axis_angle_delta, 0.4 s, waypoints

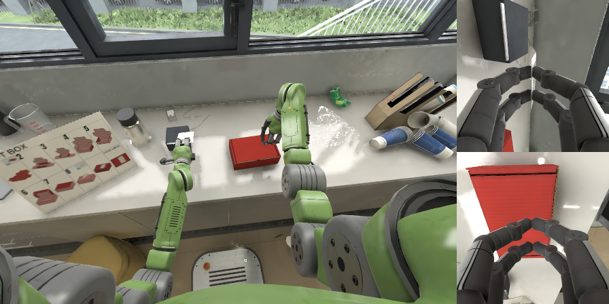R 577 -245 161, -1 17 -99, -100 -6 0, 0, tips 18 -8 145, 18 5 146, -18 6 145, -18 -7 146. L 616 132 157, 94 2 -35, 35 1 94, 0, tips 19 4 145, 18 -5 145, -18 -5 145, -18 4 145. Base. Head -7 56. Camera 106 -2 812, 55 -7 -83, -12 -99 0

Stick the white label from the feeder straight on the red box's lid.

right position: -0.1 -0.4 -0.1; rotation: -0.11 -0.99 -0.10 0.1; gripper: 0.0; thumb: 0.0 0.2 0.0; index: 0.0 -0.2 -0.1; middle: 0.0 -0.3 0.0; ring: 0.0 0.3 -0.1
left position: -0.1 -0.4 0.1; rotation: 0.32 0.00 0.95 0.5; thumb: 0.0 -2.9 -2.2; index: 0.0 4.2 -3.6; middle: 0.0 4.2 -3.6; ring: 0.0 -4.2 -3.5
base: -2.3 -9.5 -0.1
head: -0.1 0.0
